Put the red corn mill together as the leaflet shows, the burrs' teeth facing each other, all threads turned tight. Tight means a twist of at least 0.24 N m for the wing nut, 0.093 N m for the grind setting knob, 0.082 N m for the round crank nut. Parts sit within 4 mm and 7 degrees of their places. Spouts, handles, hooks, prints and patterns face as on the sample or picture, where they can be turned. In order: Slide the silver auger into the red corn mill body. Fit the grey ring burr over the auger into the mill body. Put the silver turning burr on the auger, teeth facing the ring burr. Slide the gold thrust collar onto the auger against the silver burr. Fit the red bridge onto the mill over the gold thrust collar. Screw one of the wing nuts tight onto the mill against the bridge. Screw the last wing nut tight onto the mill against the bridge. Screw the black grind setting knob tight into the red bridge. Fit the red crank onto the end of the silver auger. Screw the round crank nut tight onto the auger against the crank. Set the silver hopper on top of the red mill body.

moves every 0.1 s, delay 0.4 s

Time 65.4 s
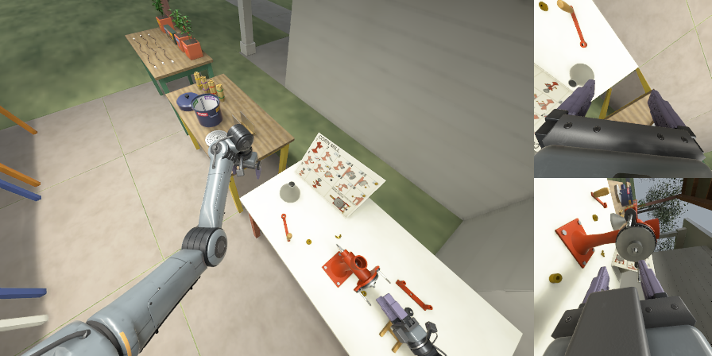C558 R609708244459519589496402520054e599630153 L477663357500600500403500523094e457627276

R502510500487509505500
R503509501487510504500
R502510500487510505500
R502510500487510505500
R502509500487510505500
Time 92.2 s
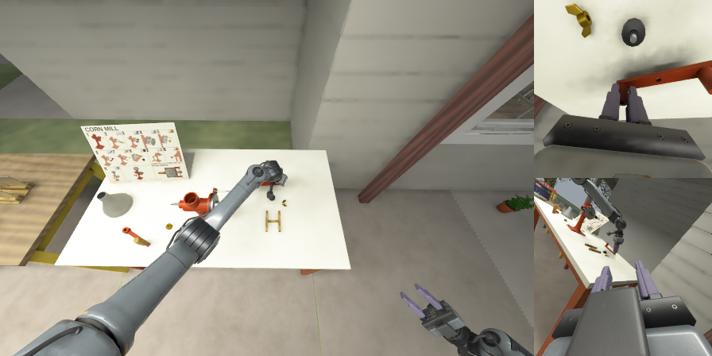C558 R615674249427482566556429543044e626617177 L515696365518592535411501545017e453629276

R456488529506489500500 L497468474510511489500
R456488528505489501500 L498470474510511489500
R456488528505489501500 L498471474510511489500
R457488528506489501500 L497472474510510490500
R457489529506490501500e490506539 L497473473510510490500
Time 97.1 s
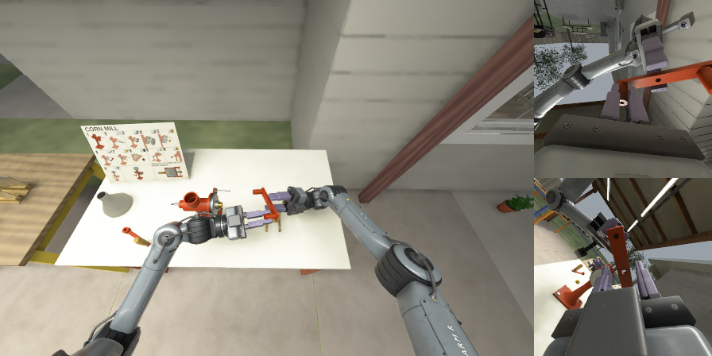C558 R501643311409464477524412541037e579617257 L504637297598499519481484597017e406652217

R500500500
hold
hold
hold
hold
L500500500501500499523
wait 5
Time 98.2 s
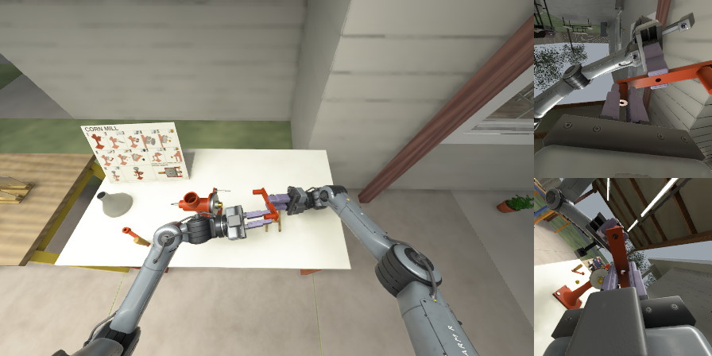C558 R502643311409465477524412541021e579617257 L504637297598499519481484597017e406652217

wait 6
L499500500
L496500499
L489500498
L480500497
R498501500 L475500495
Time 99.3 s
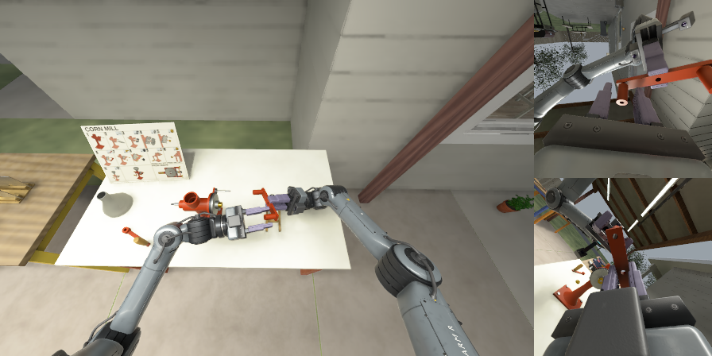C558 R502643311409465477524412541021e579616257 L504637297598498519481483597040e406652217

R496503501502500500500 L473500495
R493506502504501498500 L476500496
R489510503507501496500 L483500497
R486514504509502495500 L490500498
R483517505510504494500
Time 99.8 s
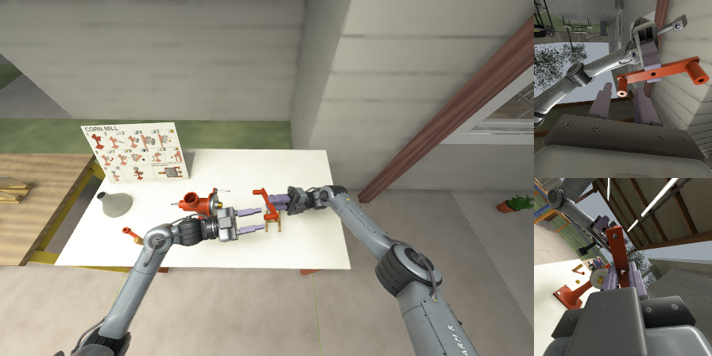C558 R501643311409465477524412541021e579617257 L496637295598498519481483597040e400650214

R481519506511506492500
R482519506511508491500
R482518506510510492500
R483518506509511492500
R483516506508511492500
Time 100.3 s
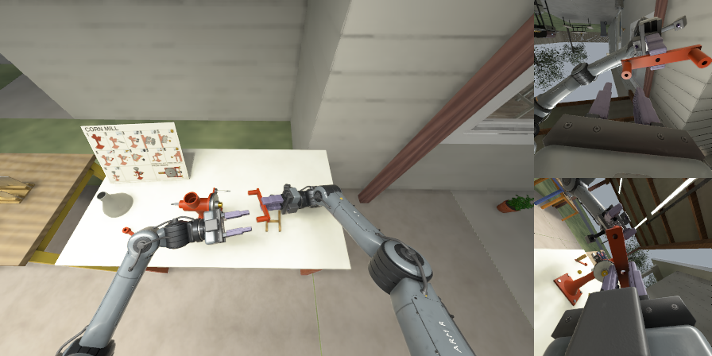C558 R495650312406475476518406528021e575616259 L488637294598498519481483597040e395647210

R483513507507510493500
R483510506506508495500
R482506504504506497500
R484503502502504499500
R489501500
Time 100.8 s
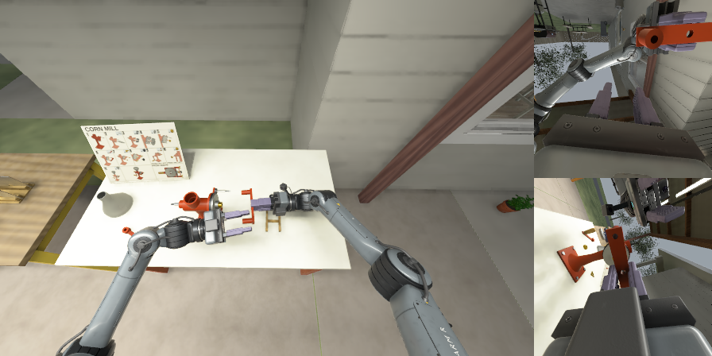C558 R485660316401494490505400507021e577621255 L488637294598498519481483597040e395647210

R494500500
hold
hold
hold
hold
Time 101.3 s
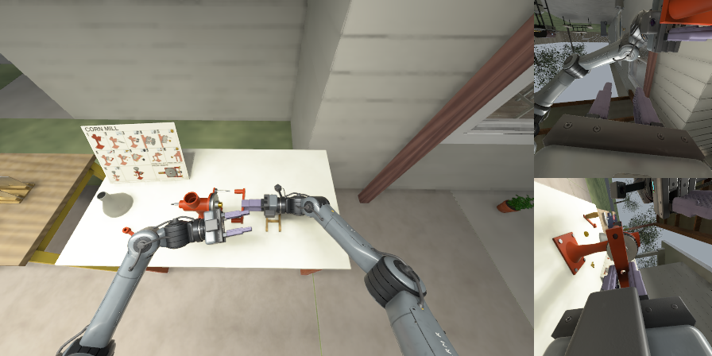C558 R476663317400500500500400501021e575625252 L488637294598498519481483597040e395647210

hold
R498499501500500499500
R495499501501501498500
R492500501501501498500
R491500501
R491500501
R492499501
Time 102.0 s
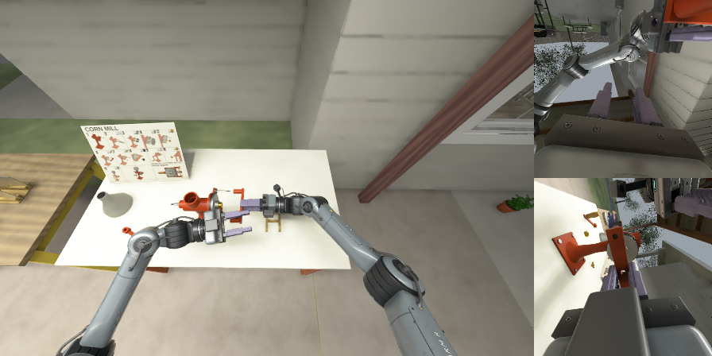C558 R475663318400501500499400500021e575625252 L488637294598498519481483597040e395647210

R494500500500501499500
R496500500
R499500500500500500500
hold
hold
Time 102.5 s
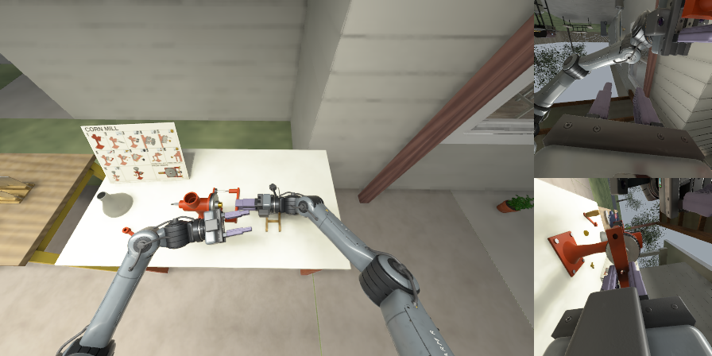C558 R471663318400502501498400500022e573626253 L488637294598498519481483597040e395647210

R499500500
R497500500
R494500500
R492499501
R491499501
R492499501
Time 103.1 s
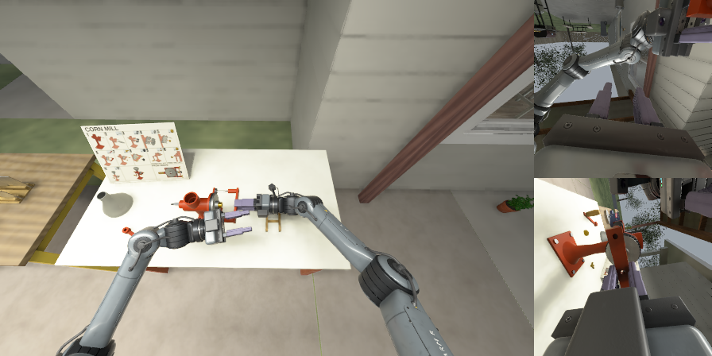C558 R470663318400503501497400500021e572626253 L488637294598498519481483597040e395647210

R494499500
R493499501
R493499501
hold
L498500501500500501500
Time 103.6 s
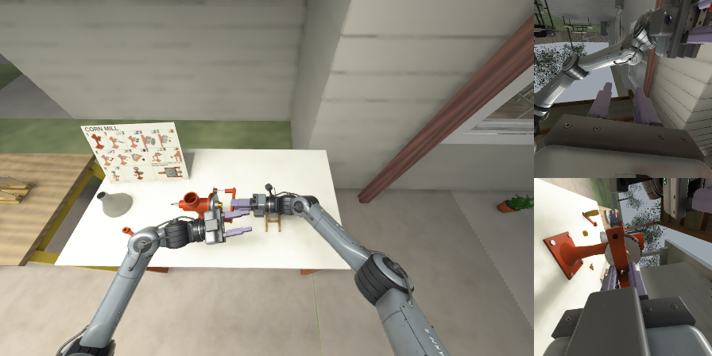C558 R467663318400503501497400500022e570626253 L488637294598498519481483597040e395647210

hold
hold
R494499500
R495499500
R498499500
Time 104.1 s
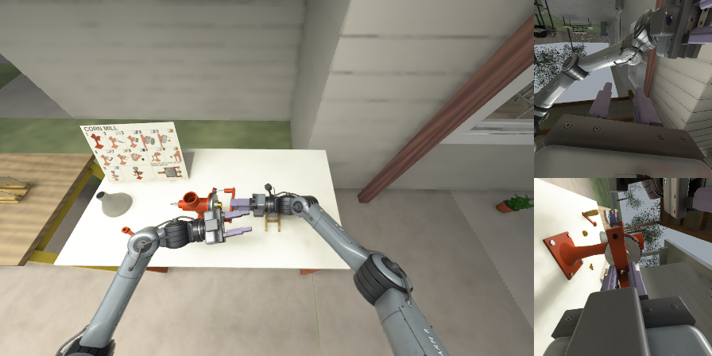C559 R469659320400502502498400500022e571622254 L491633295598499518482483597040e397643213

R501499500
R502499501
R503499501
R503499500
hold
hold
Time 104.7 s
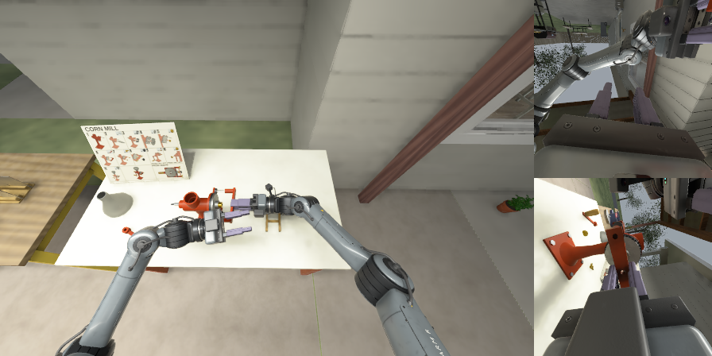C558 R467663318400503501497400500022e570626253 L488637294598499519481483597040e395647211

hold
hold
R499499501
R498499502
R498498501
R498498501
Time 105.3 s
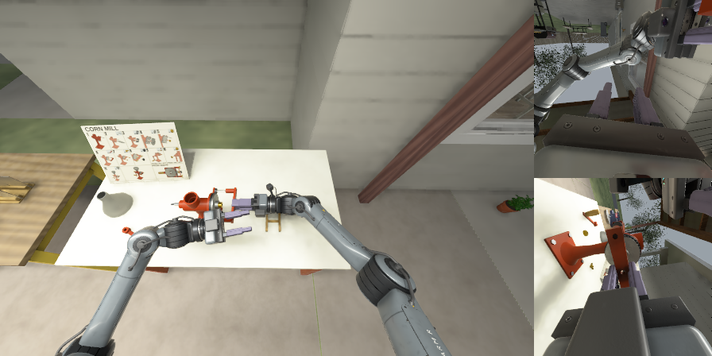C558 R468663318400503501497400500021e571626253 L488637294598499519481483597040e395647211

hold
R499498500501500501500
hold
R499499500
hold
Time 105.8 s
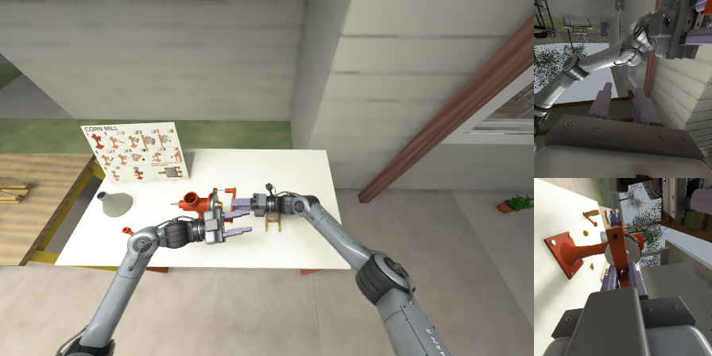C558 R467663318400503501497400500021e570625253 L488637294598499519481483597040e395647211

R499500501
hold
R499500501499500500500
R499499501
hold
R500498501
hold
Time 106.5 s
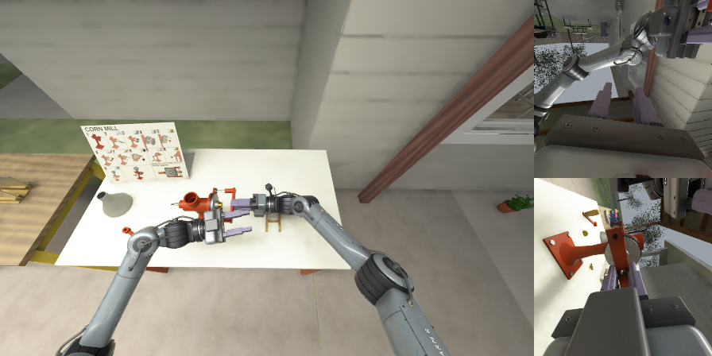C558 R467663318400503501497400499021e570626253 L488637294598499519481483597040e395647211

R499498501
R499498500
hold
R499499500
R499500500501500501500
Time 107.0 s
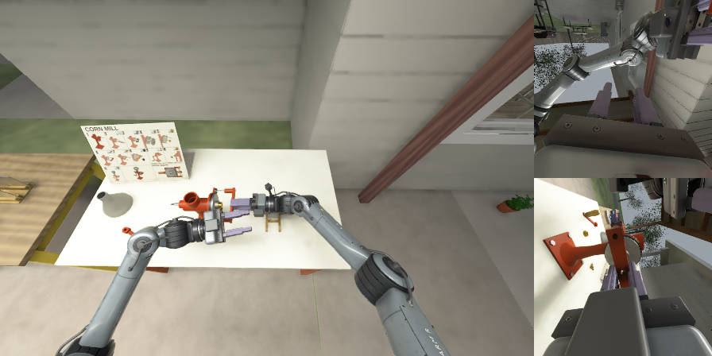C558 R466663318400504501496400500021e570625254 L488637294598499519481483597040e395647211

R500500501
R500500501
R500500502
hold
R500499502
R500498501
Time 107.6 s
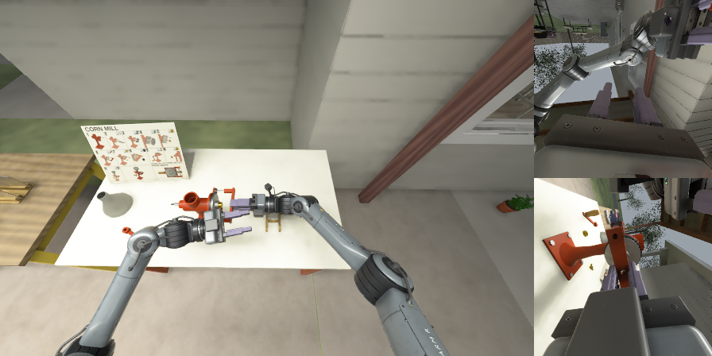C558 R466663318400503501497400499021e570626253 L488637294598499519481483597040e395647211

hold
R499498501500501501500
R498498501
R497499501
R496499501
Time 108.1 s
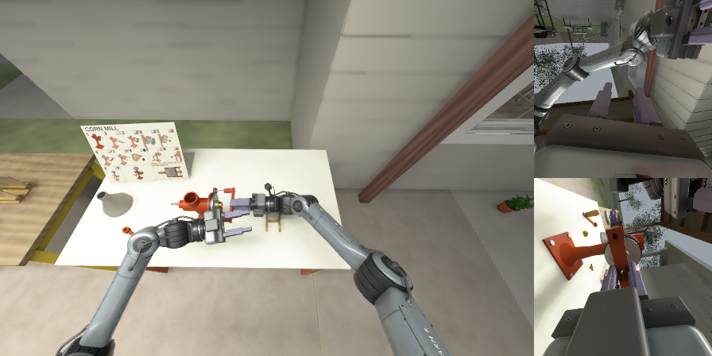C558 R466663318400503501497400499021e569625254 L488637294598499519481483597040e395647211

hold
hold
hold
R497499501
R493499501
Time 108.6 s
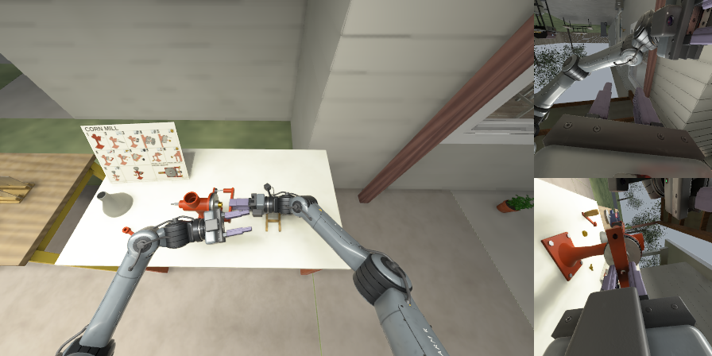C558 R465663318400503501497400500021e569626254 L488637294598499519481483597040e395647211

R489499501
R486499501
R487499501
R490499501
R494499501
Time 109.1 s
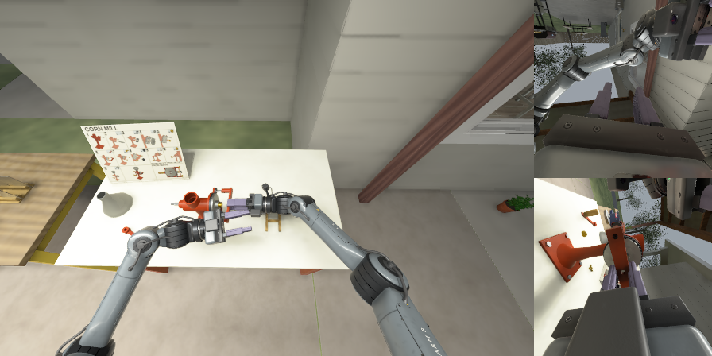C558 R463663318400503501497400500021e567626254 L488637294598499519481483597040e395647211

hold
R497499501
hold
R497499501500500500500
hold
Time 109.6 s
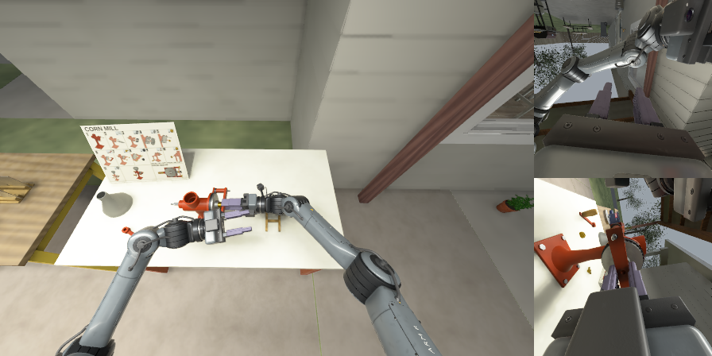C558 R458663318400503501497400500022e563626255 L488637294598499519481483597040e395647211

hold
hold
hold
hold
hold
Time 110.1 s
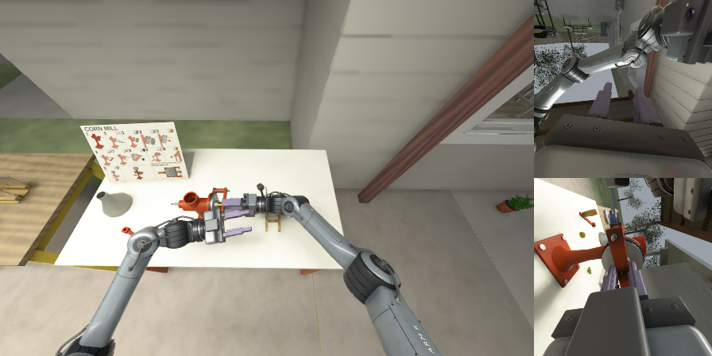C558 R458663318400503501497400500021e563626255 L488637294598499519481483597040e395647211

hold
R497499501500500500522 L497496504500500501520
L493491508500501503500
L488485515500502507500
L483480522500502510500
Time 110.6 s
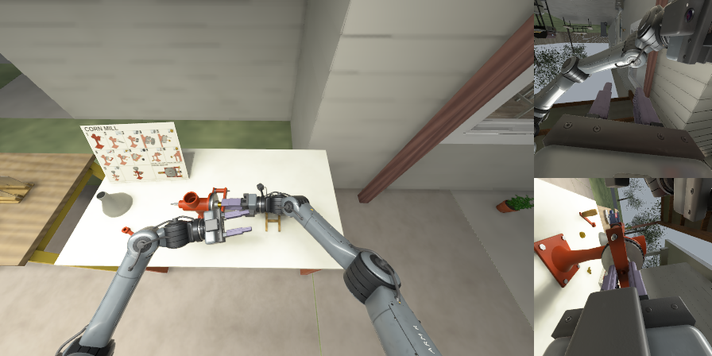C558 R458663318400503501497400500021e563626255 L488637294598499519481483597040e395647211

L478476527501503513500
R501501499 L475473530501503515500e477475554
L474475532501503516500e471462554
L473480531500504516500e465449551
R501501500 L471485530500504517500e466441544
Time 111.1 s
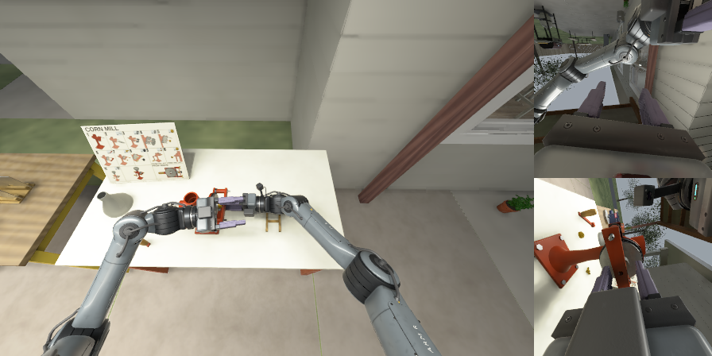C558 R457662318400503501497400500043e563625255 L482630301598511516486481597060e390644220

R502501500 L471490529501504517500e471438537
R507500500 L471495527501504517500e479441530
R511500500 L470500526500503517500e488448526
R518500499 L470506524500503517500e496457524
R523499499 L470511523501503517500e502466523
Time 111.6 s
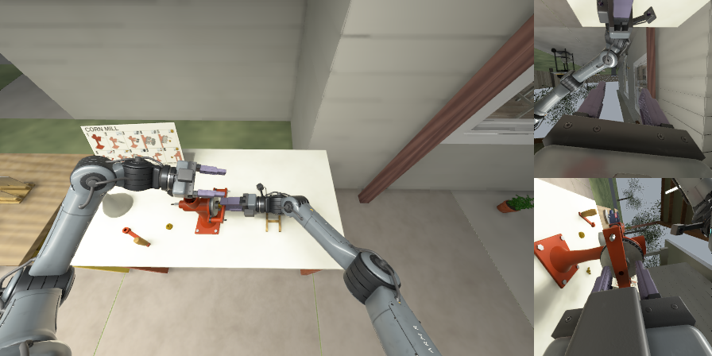C558 R458663318400503501497400500043e563626254 L467618318591540510499478597060e373621248

R525499499 L470516521501504517500e506473521
R523499500 L470521520501504517500e508477520
R517500500 L470527518501504517500e508479517
R511500499 L469532516501503517500e507481515
L469537515500503517500e508483513
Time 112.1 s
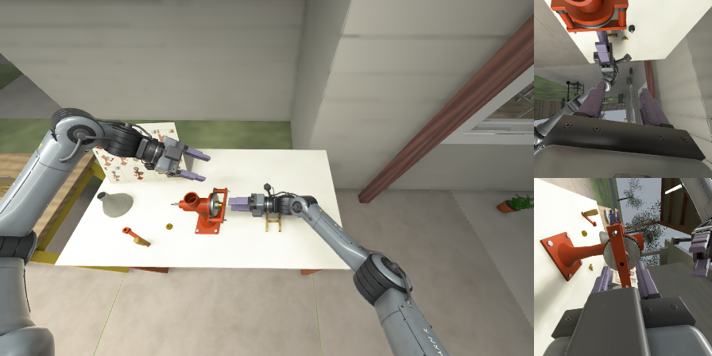C558 R467663318400503501497400500043e569626253 L451621331574567505512479597060e368595263

R501500500 L469541513500503517500e509488512
R500499500 L470544512501503517500e509491511
L471547510501503516500e509493511
L473549508500503515500e511495511
L474550506500503514500e512496512
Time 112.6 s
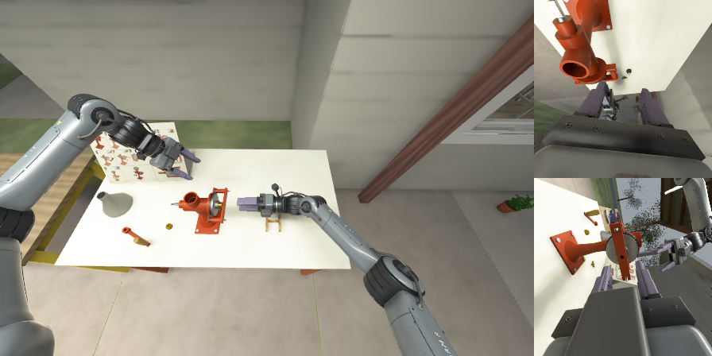C558 R473662318400503501497400500043e575626252 L434638341550586501525484596060e372584272

L476550506501503513500e512503510
L476550505501503513500
L477551502501502512500
L480548502501502511500
L482543502501502510500
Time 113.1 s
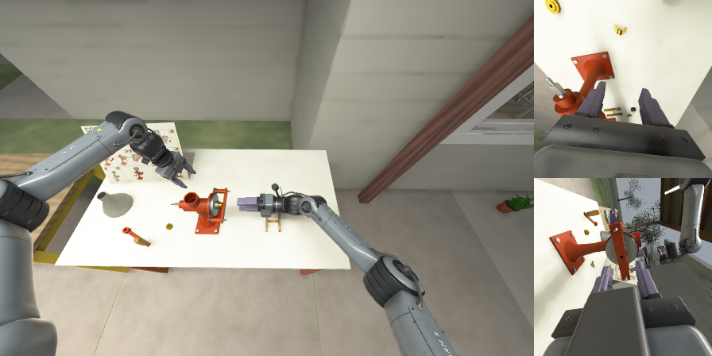C558 R473663318400503501497400500043e575626252 L418664345524597499534492594060e378580278

L486536502501502508500
L490526501500501506500
L493516500500500504500
L497507501
L499502500
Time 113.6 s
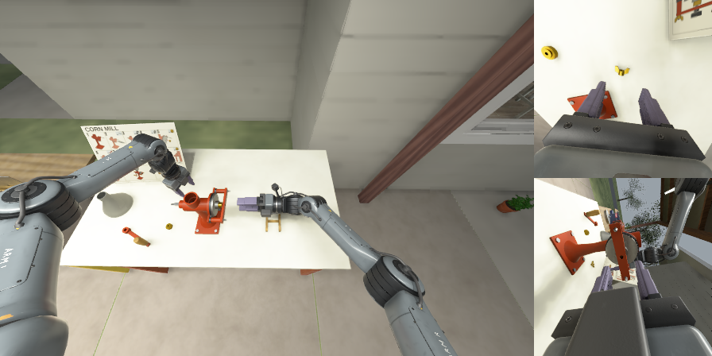C558 R473662318400503501497400500043e575625252 L407690347504600500539499592060e386588283

hold
hold
hold
L500502500500500500496
L500506500
L501510500
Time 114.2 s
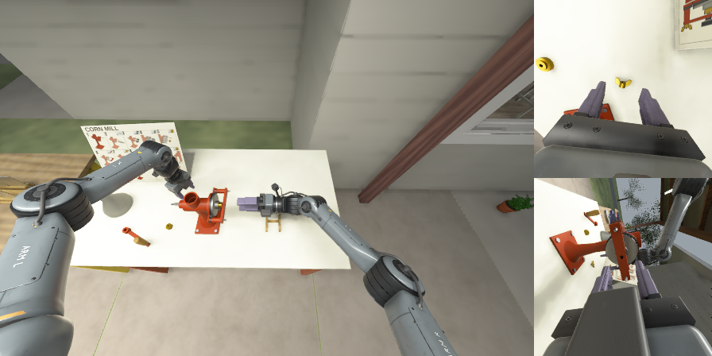C558 R473662318400503501497400500043e575625252 L404696347499600500540501592060e389592285

L501514500
L501517500
L500519500501501499500
L500517500
L500515500500500500500
L500511501
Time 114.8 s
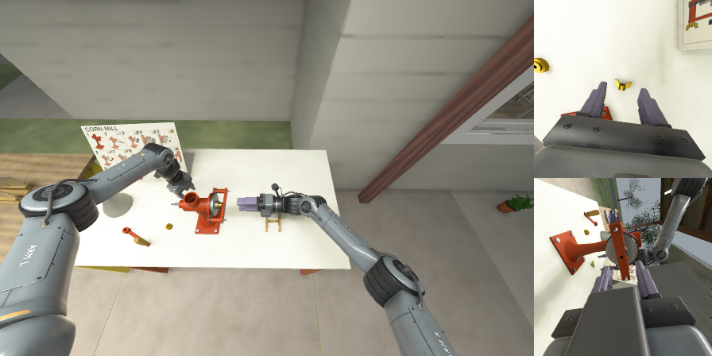C558 R473662318400503501497400500043e575625252 L405700347499600500540501592056e391594285

L501507500
L499504499
L499502500
hold
hold
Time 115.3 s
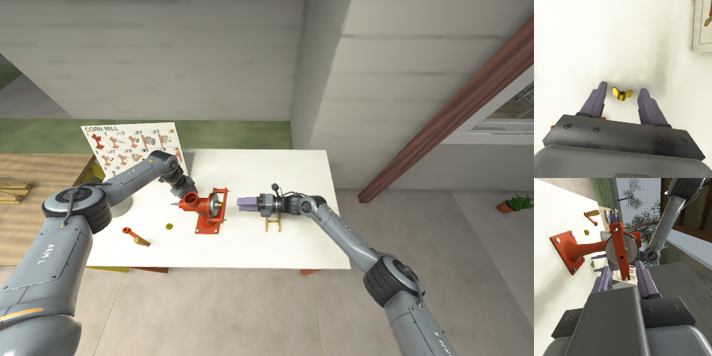C558 R473662318400503501497400500043e575625252 L405709348500600500540500591056e395599286

hold
R501496501502500499481 L500500500500500500460
R503491502503499498500 L500500500500500500460
R506482504505497496500 L501500500500500500460
R509475506508496494500
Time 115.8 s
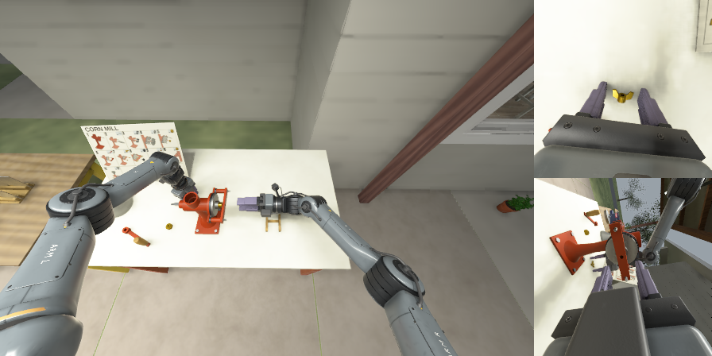C558 R473662318400503501497400500043e575625252 L405710347500600500540500591056e396600286

R511467508510495492500
R512463508511495491500e515472513 L500500500500500500460
R512460509512494491500e512469514 L500500500500500500465
R513461509512494491500
R513461510512494490500
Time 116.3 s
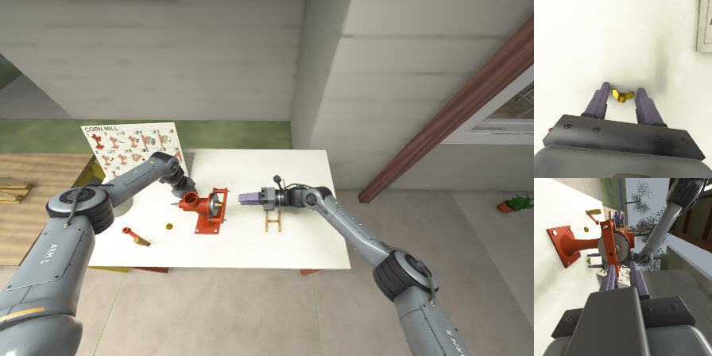C558 R476654320401510498490401490024e579620255 L405710347500600500540500591040e396600286

R513461509512494490500
R513460509512494491500 L499498501
R513462509511495491500 L500494500
R511466509510495492500 L501486501
R509472507509496493500 L501478503501502501500
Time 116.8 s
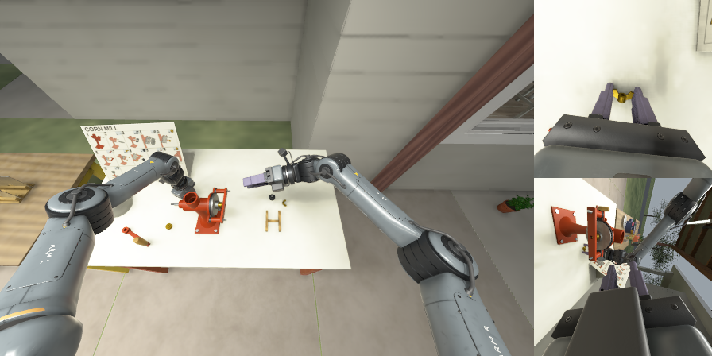C558 R483632325405529492475409466024e586602262 L405710347500600500540500591034e396600286

R506480505506497495500 L504472507502505501500e492481503
R504488503503498497500 L509470510502509502500
R502494502502499499500 L514473515503513503500
L517477518504515504500
L518479519505516504500
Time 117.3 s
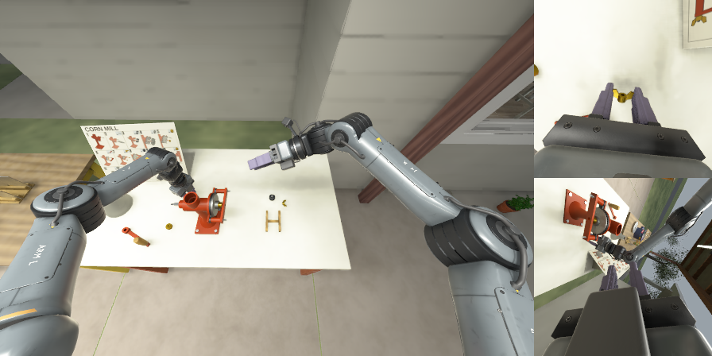C558 R489613330411545491466422447024e588581267 L405702348499600501542499591034e393597285

L519479519505517504500
L518480517505518504500
L519480515505518504500
L519479514506517504500
L519479512506517505500
